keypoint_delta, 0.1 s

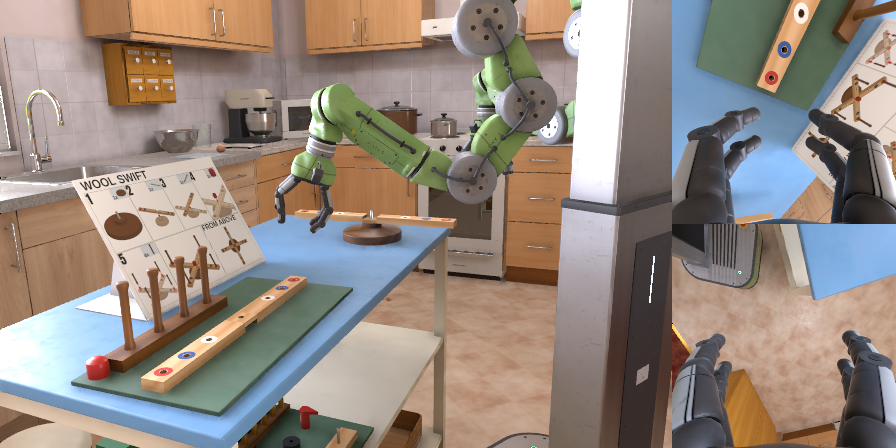R 440 231 1690, -3 100 -1, -76 -2 65, 126, tips 18 -74 147, 18 74 147, -18 74 147, -18 -74 147. L -89 258 1178, -34 94 9, -94 -33 -10, 54, tips 18 35 147, 18 -35 147, -18 -35 146, -18 35 147. Base. Camera 1209, -1 22 97, 100 3 0

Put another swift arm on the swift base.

R500500500 L479494450505505503516503483i500500500m500500500r500500500 B500500500
